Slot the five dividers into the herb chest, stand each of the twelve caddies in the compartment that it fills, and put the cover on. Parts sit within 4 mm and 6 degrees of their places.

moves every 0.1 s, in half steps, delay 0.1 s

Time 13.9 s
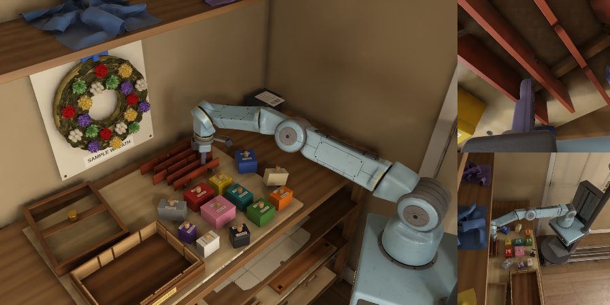C537 R479744554493600498474500597072e552683514

R499520501
R499518501
R500512500
hold
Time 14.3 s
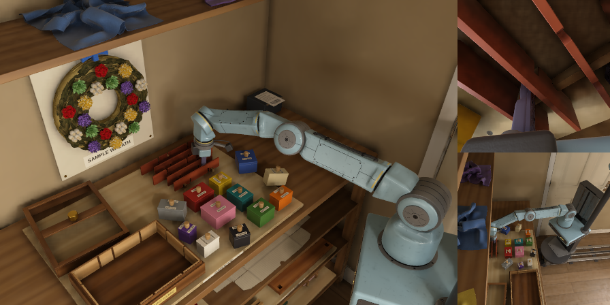C537 R479749554492600498474500597072e552685514

hold
hold
R501500501500494500500
R504500501500488500500
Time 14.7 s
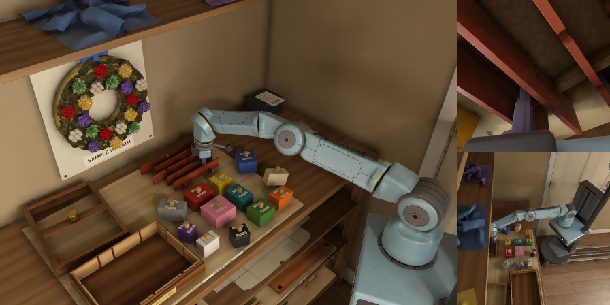C537 R479749554492600498473500596072e552685514

R504502501501484501500
R506502503501480501500
R513502506500484500500
R522502512500492497500
